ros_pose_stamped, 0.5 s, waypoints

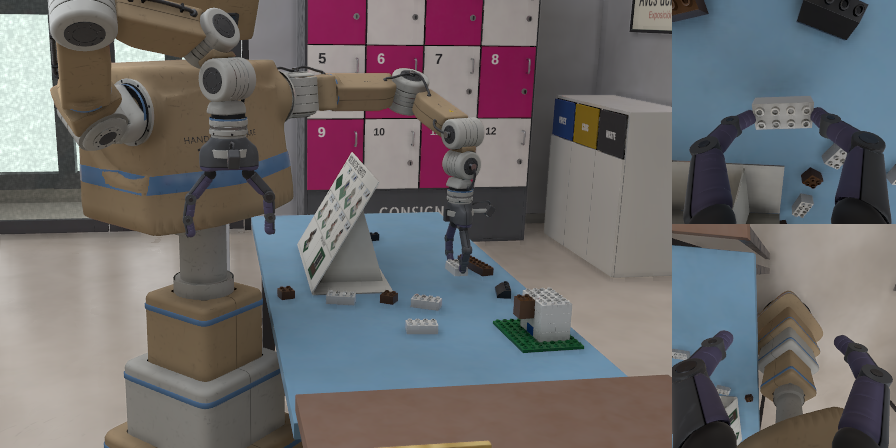R 309 -240 296, 0 0 -100, -69 -73 0, 110, tips 0 -63 146, 0 63 146. L 338 498 67, 0 0 -100, 76 -65 0, 56, tips 0 36 146, 0 -37 146. Base. Camera 1201 -1184 629, -57 79 -24, 81 59 1
right_pose: {position: {x: 0.3094, y: -0.2400, z: 0.2956}, orientation: {x: 0.929, y: -0.370, z: 0.000, w: 0.000}}
right_gripper: {position: 0.1098}
right_thumb: {thumb_x: 0.0000, thumb_y: -0.0634, thumb_z: 0.1456}
right_index: {index_x: 0.0000, index_y: 0.0630, index_z: 0.1462}
left_pose: {position: {x: 0.3377, y: 0.4984, z: 0.0669}, orientation: {x: 0.908, y: 0.419, z: 0.001, w: 0.001}}
left_gripper: {position: 0.0564}
left_thumb: {thumb_x: 0.0000, thumb_y: 0.0361, thumb_z: 0.1457}
left_index: {index_x: 0.0000, index_y: -0.0369, index_z: 0.1462}
base: {forward: 0.0000, left: 0.0000, turn_left: 0.000}

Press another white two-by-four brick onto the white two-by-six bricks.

right_pose: {position: {x: 0.3095, y: -0.2401, z: 0.2955}, orientation: {x: 0.929, y: -0.370, z: 0.000, w: 0.000}}
right_gripper: {position: 0.1095}
right_thumb: {thumb_x: 0.0000, thumb_y: -0.0633, thumb_z: 0.1456}
right_index: {index_x: 0.0000, index_y: 0.0627, index_z: 0.1462}
left_pose: {position: {x: 0.3576, y: 0.5139, z: 0.0929}, orientation: {x: 0.748, y: 0.664, z: 0.000, w: 0.002}}
left_gripper: {position: 0.0418}
left_thumb: {thumb_x: 0.0000, thumb_y: -0.0003, thumb_z: 0.1329}
left_index: {index_x: 0.0000, index_y: 0.0142, index_z: 0.1243}
